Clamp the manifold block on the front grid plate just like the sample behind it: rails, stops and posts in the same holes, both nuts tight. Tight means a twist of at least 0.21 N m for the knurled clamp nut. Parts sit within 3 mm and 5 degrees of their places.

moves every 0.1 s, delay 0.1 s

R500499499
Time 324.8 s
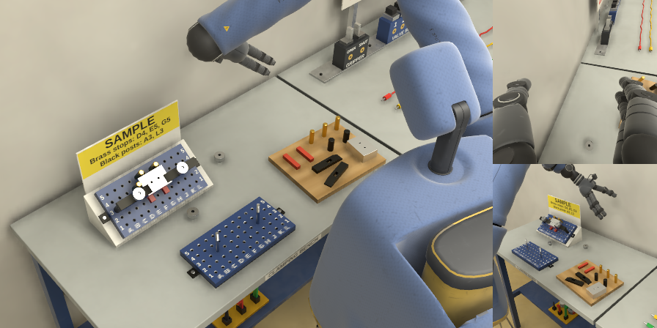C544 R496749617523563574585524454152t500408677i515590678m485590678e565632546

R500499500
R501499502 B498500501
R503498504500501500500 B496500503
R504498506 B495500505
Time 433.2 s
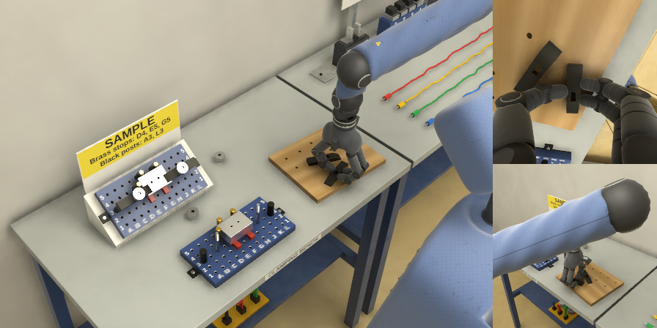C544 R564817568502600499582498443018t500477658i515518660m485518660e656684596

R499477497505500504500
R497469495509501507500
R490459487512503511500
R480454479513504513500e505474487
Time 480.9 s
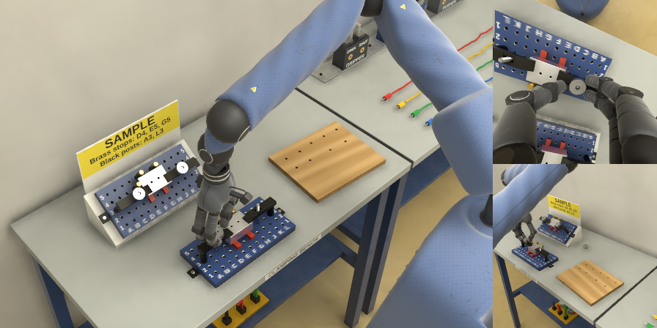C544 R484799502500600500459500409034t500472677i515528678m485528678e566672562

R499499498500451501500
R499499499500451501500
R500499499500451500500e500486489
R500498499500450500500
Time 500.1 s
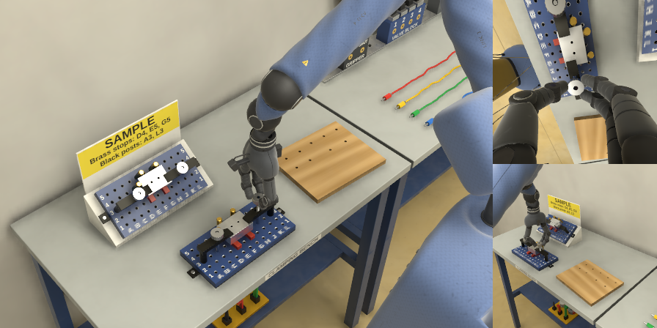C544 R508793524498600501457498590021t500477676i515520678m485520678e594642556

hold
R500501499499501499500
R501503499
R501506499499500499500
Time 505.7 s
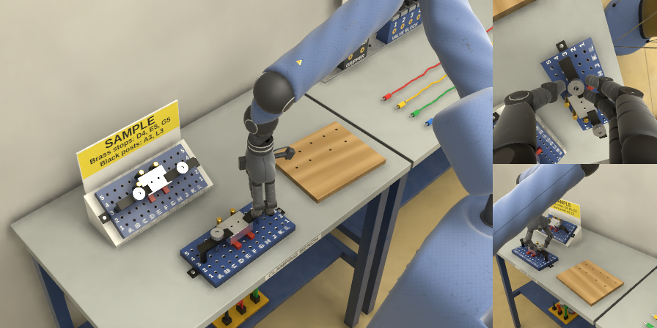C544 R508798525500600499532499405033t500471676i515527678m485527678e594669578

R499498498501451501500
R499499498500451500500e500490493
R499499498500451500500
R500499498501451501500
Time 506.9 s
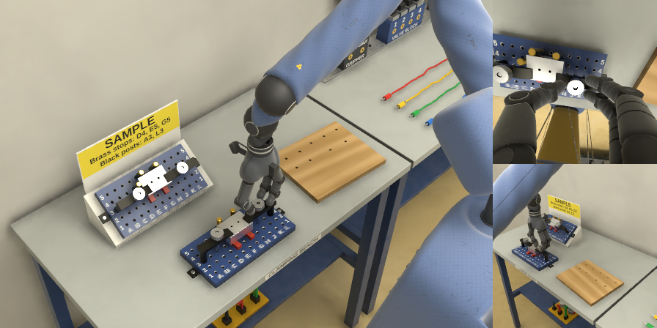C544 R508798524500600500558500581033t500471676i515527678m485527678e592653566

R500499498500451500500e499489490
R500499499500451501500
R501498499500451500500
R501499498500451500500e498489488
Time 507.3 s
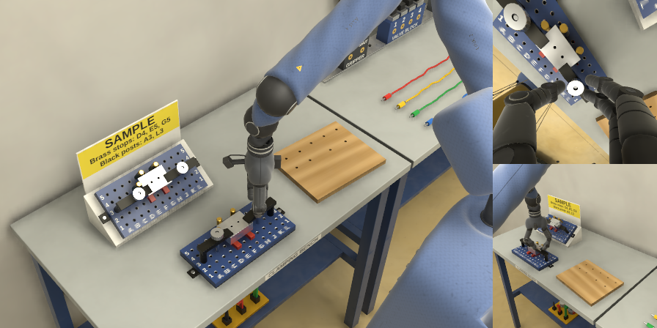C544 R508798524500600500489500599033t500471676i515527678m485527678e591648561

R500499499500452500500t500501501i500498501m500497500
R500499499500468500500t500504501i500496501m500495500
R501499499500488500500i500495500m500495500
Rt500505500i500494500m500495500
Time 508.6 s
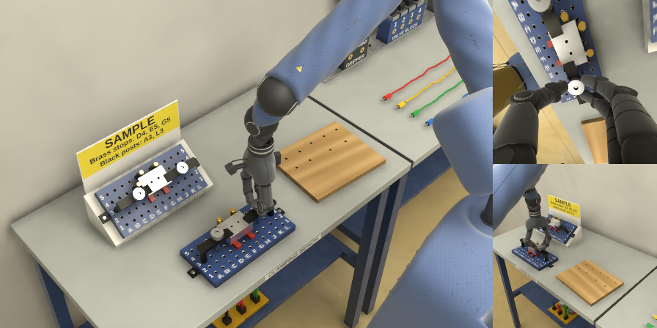C544 R508798524500600500478500597021t500477677i515520678m485521678e591647559

R499498499500549499500
R499498499500550499500
R499498499500550500500e502513512
R499498500500550500500
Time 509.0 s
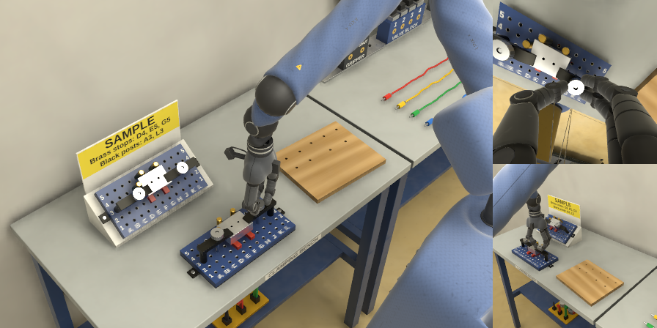C544 R508798524500600500548500588021t500477677i515520678m485520678e592652565

R500498500501549499500
R500498500500549499500e501512510
R500498500500550500500
R500498500501550500500
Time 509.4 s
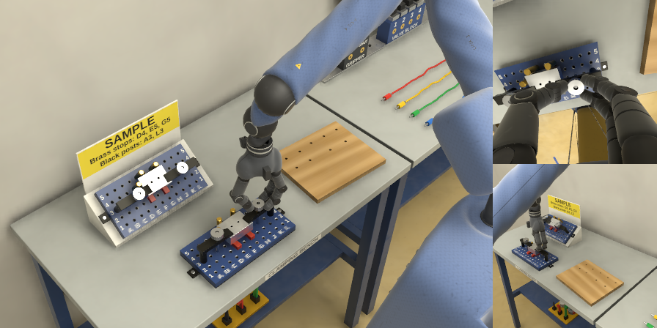C544 R508798524500600500594500533021t500477677i515520678m485520678e592657569

R500498500500549499500e500512509
R500498500500549499500
R501498500500549499500
R501498500500549500500e501512508
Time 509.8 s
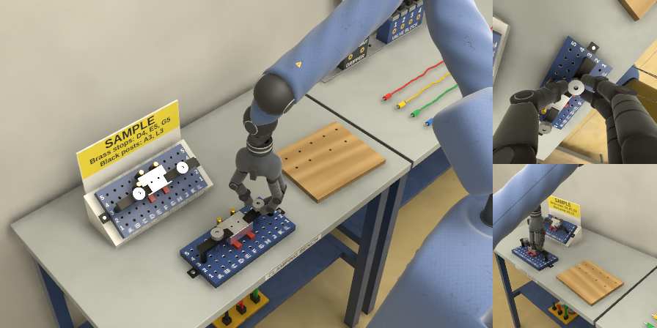C544 R508798524500600500592500461021t500477677i515520678m485521678e593662573

R501498500500550500500
R501498500500549499500
R501498499500549499500e500512508
R501498499500549499500
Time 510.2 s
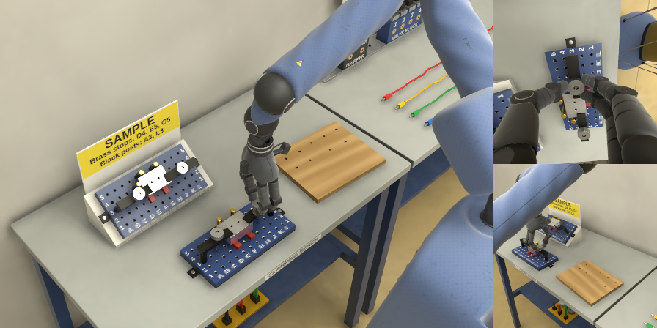C544 R508798524500600500543500410021t500478677i515520678m485521678e593668577

R501498499500550499500e501511507
R501498499500550500500
R501497498500549500500e501511507
R501498498500549499500
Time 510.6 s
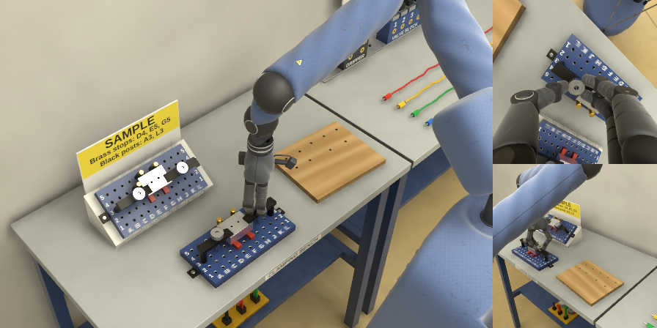C544 R508798524500600500471500404020t500478677i515521678m485521678e594672580

R501498498500550499500e500511506
R501497498500549500500
R500498498500549500500e501511506
R500498499500549500500
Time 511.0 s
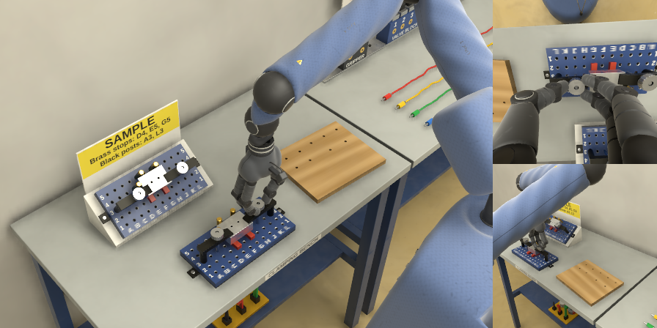C544 R508798524500600500415500448021t500478677i515521678m485521678e594677582

R500497498500541500500t500507497i500493498m500493498
R500497499500523500500t500501500i500499500m500499500
R500498499500498500500t500499500i500501500m500502500e501498499
R500498499500473500500t500498500i500503500m500503500e502492497
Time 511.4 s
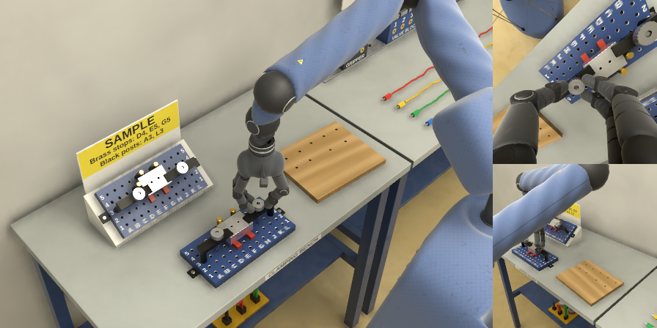C544 R509798524500600500400500501022t500477677i515522679m485521678e593680584

R500498499500456500500t500497500i500503500m500504500
R499498499500450500500t500494500i500505499m500506500
R499499499501450500500t500496500m500504500e500490495
R499500499501450500500i500502499
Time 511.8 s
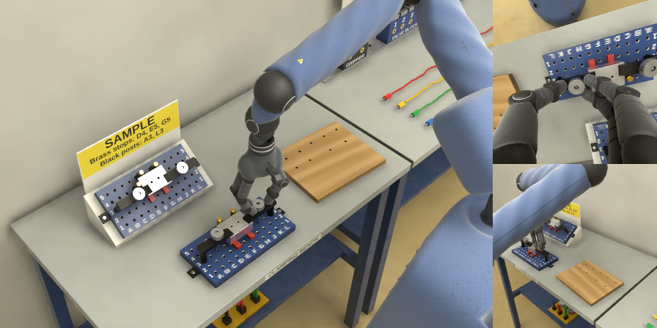C544 R509798524500600499414500449030t500473677i515526679m485526678e594677582

R499499499500450500500e501490495
R499498499500451500500
R500499499500450501500e501490495
R499499498500450501500
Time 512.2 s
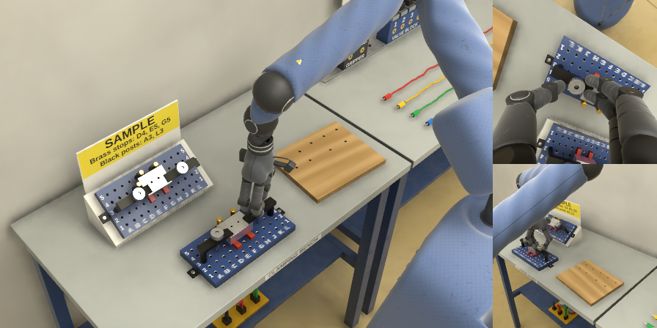C544 R508798525500600500470500405034t500471677i515528678m485528678e593672579

R499498499501450500500
R499499498501450500500e499490493
R499499498500451500500
R500499498500451500500e501489493
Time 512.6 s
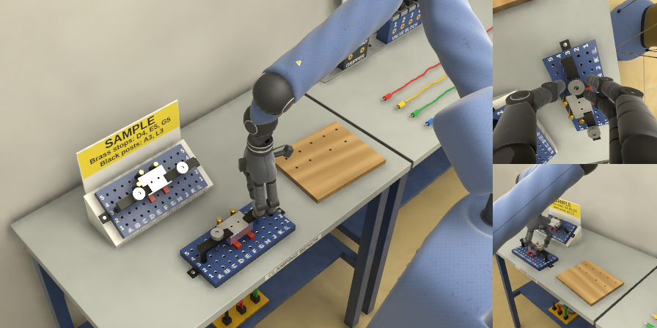C544 R508798524500600500543500410034t500471677i515528678m485528678e593667576

R500499498500450501500
R499499498500450501500e500489493
R499498498500451500500
R499498497500451500500
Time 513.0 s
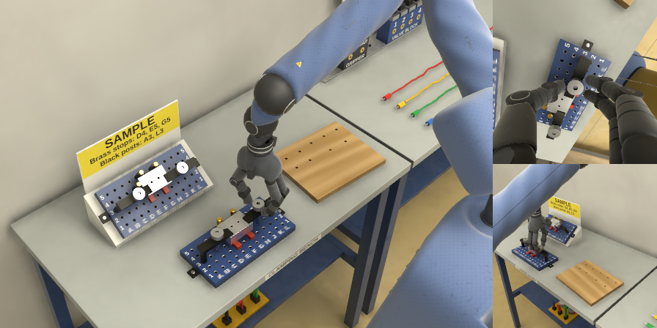C544 R508798524500600500592500461034t500471677i515528678m485528678e593662573

R500499498500451501500e500490491
R500499498500450501500
R501499498501450501500
R500499498501451500500e499490492
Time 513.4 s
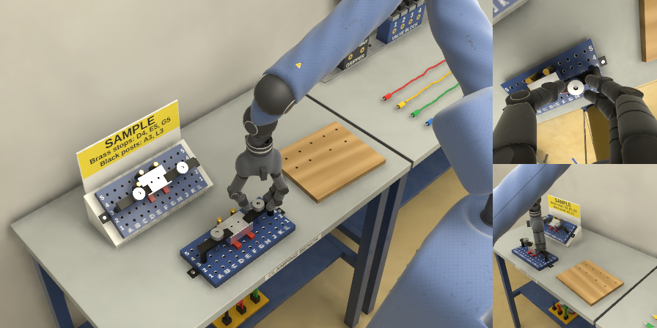C544 R508798524500600500594500533034t500471677i515528678m485528678e592657569

R500498498500451500500
R500499498500450500500e499489490
R501499498500450500500
R501499499500451500500e499489490
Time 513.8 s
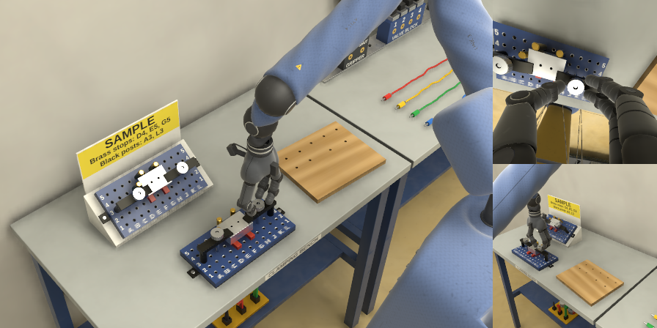C544 R508798524500600500548500588034t500471677i515528678m485528678e591652564

R500499499500451501500
R501499499500450501500
R501499498500450500500e498489488
R501499498500454500500t500506499i500496500m500495499
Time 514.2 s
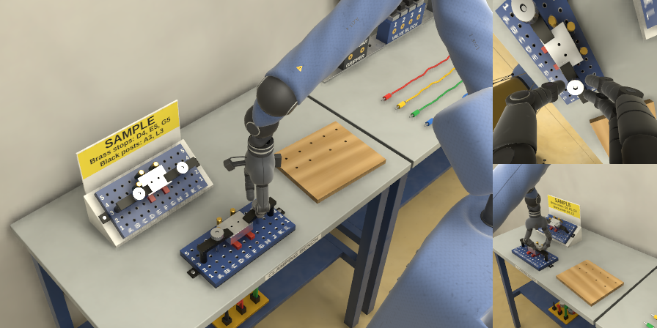C544 R508798524500600500476500597034t500471677i515528678m485528678e591647560

R500498498500472500500m500494499
Rt500506500i500496501m500495500
Rt500505500i500496500m500496500
Rt500499500i500495500m500496500
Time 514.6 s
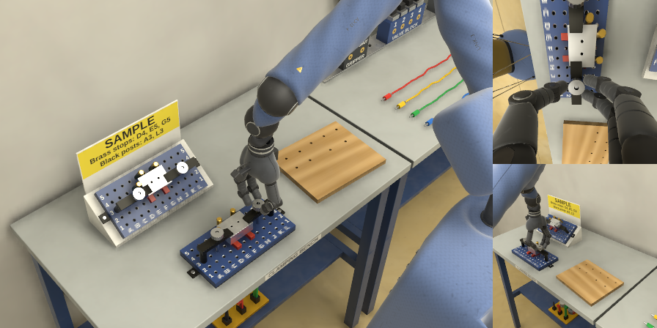C544 R509798524500600500438500578025t500476677i515524678m485523678e591644556

Rt500499500i500498500m500500499
Rt500507498i500496499m500497499
R500499499501504500500t500513496i500493498m500493498
R500499499500521500500t500516494i500490496m500490497
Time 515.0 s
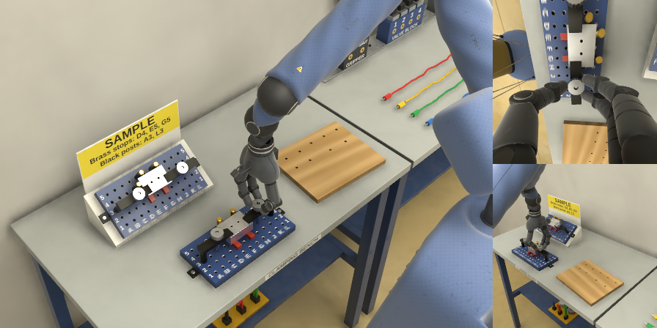C544 R509798524500600500439500579023t500477677i515522678m485522678e591644556

R499499499500539500500i500490496m500490497e501511511
R499499499500547500500
R499499499500549500500i500490497
R499499500500550500500m500490497e500513513
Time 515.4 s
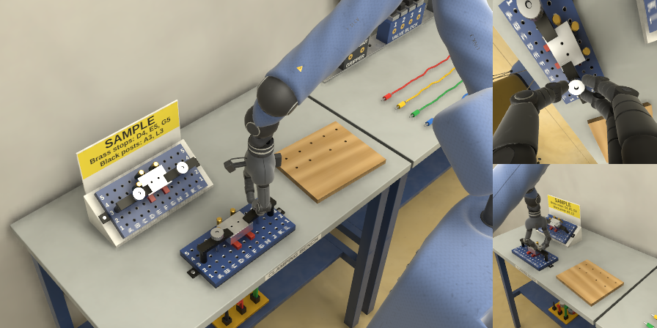C544 R508798523500600500489500599021t500478677i515521678m485521678e591647560

R499499500500550499500
R499499500500550499500
R500499500500550500500e502513511
R500499500500549500500
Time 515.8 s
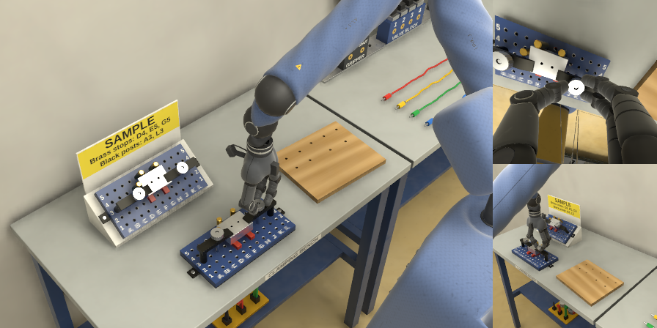C544 R508798524500600499559500581021t500478677i515521678m485521678e592653565

R500499500500549499500
R500499500500549499500e500513510
R500499500501550500500
R501499500501550500500
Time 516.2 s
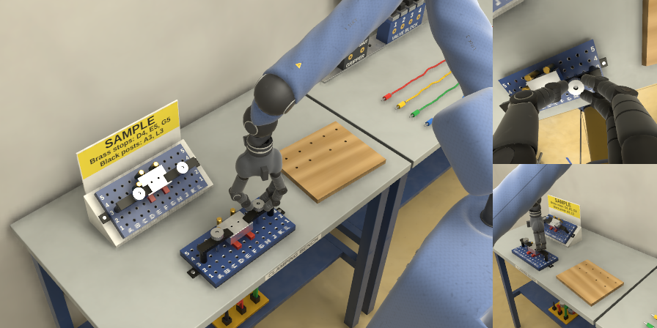C544 R508798524500600500598500521021t500477677i515520678m485520678e592658569

R501499500500549499500e501513510
R501499500500549499500
R501499500500550499500e500512509
R501499499500550500500
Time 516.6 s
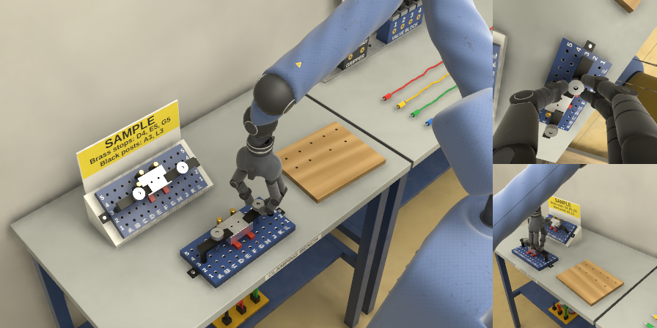C544 R508798524500600500587500450021t500477677i515520678m485521678e593663573

R501499500500549500500e501512509
R501499499500549499500
R501499499500549499500
R501499499500549499500e501512508
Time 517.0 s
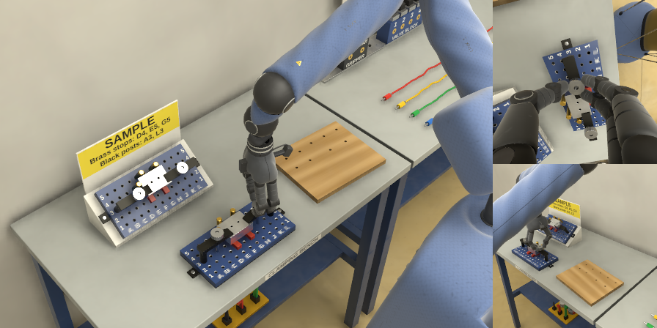C544 R508798524500600500531500405021t500478676i515521678m485521678e593668577

R502499499500549500500
R501499498500550500500e501511507
R501499498500550499500
R501499498500549499500
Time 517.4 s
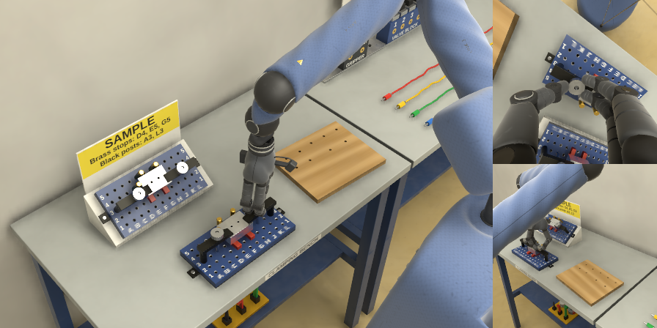C544 R508798524500600500459500409021t500478676i515521678m485521678e594672580

R501499498500549499500e500512506
R500499498500549500500
R500499498500550500500e500511505
R500499499500549499500
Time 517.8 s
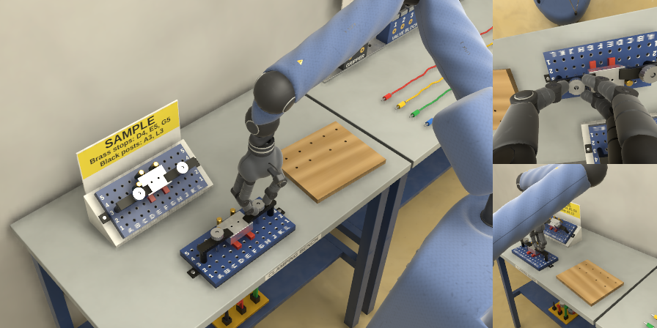C544 R509799524500600500409499459020t500478676i515522678m485521678e594677582

R500499499500537499500t500506498i500495498m500495498
R500499499500519500500t500499500i500499500m500501500
R500498499501493500500t500498500i500501500m500502500e500497499
R500497500501468500500t500497500i500503500m500503500
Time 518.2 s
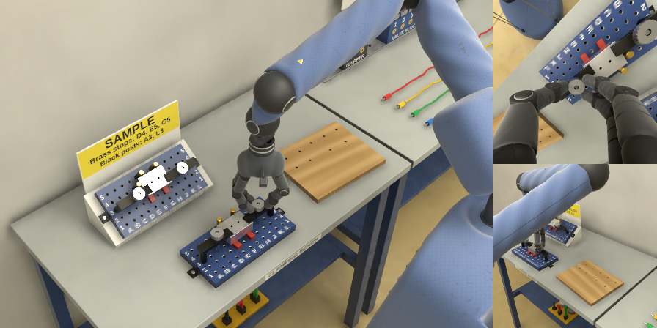C544 R509799524500600499400500500023t500477677i515522678m485522678e594681584

R499497499500454500500t500497500i500504500m500504500e501489495
R499498499500450500500t500496500i500504499m500504500
R499498499500450500500
R500499499501451500500i500501500e500491495
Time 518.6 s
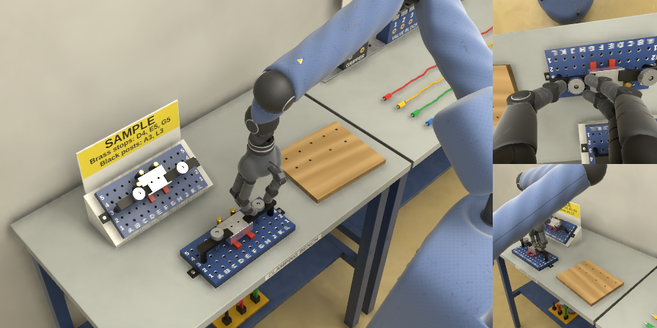C544 R508798524500600500421500438031t500473677i515527678m485526678e594676582

R499499499501451501500t500499500
R499498498500450501500e501489494
R499499499500450500500
R499498499500450500500e500490493
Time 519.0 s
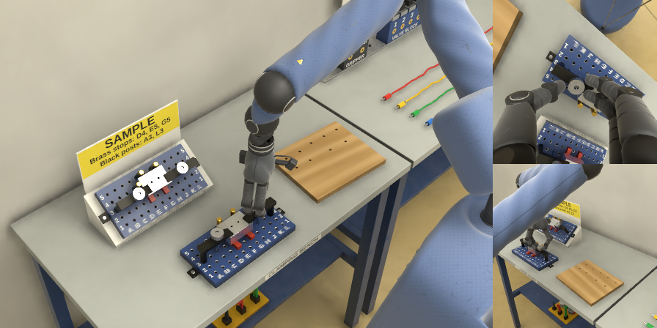C544 R508798524500600500483500402034t500471677i515528678m485527678e594672580

R499499498500450500500
R499499498500451500500e500490494
R499499498501451501500
R499498498501450501500e500489493
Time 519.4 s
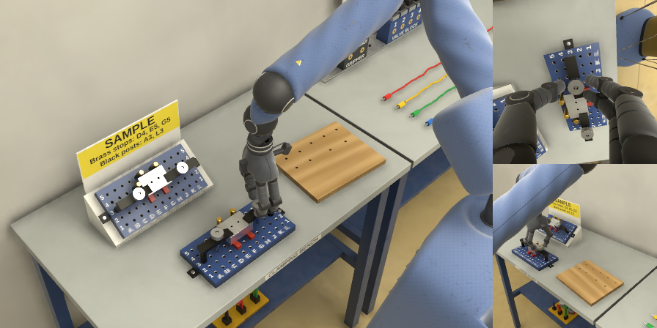C544 R508798525500600500553500415034t500471677i515528678m485527678e593667576

R500499498500450500500
R500499498500451500500e500489493
R500499498500450500500
R499498497500450501500e500489492
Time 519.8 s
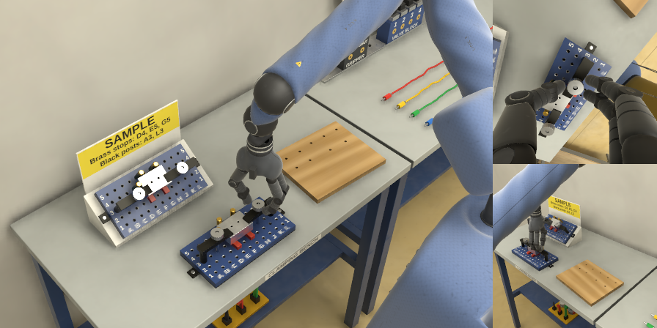C544 R508798524500600500596500473034t500471677i515528678m485527678e593662573

R500499498500450501500
R500499498500451501500
R500499498500451500500e499489491
R500499498501451500500
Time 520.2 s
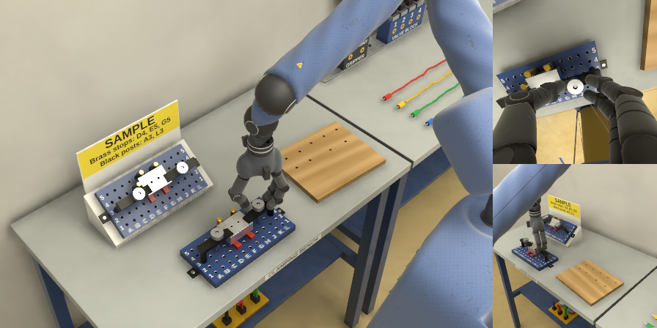C544 R508798524500600500590500545034t500471677i515528678m485527678e593657569

R500498498501450501500
R501499498500450500500e500490491
R500498499500450500500
R500499498500451500500
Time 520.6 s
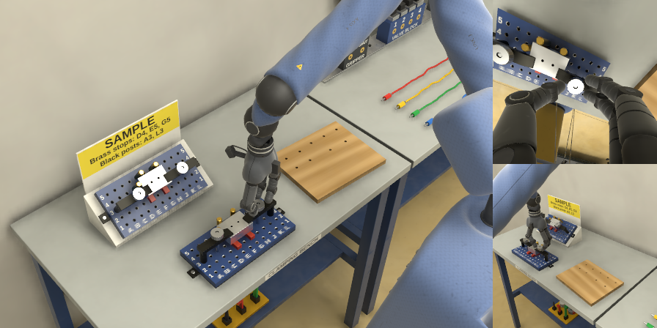C544 R508798524500600500536500593034t500471677i515528678m485527678e592652564

R501499498500450500500e499489490
R501500499500450500500
R501500499500451500500
R500501499500457501500t500505500i500494500m500495500e498492491
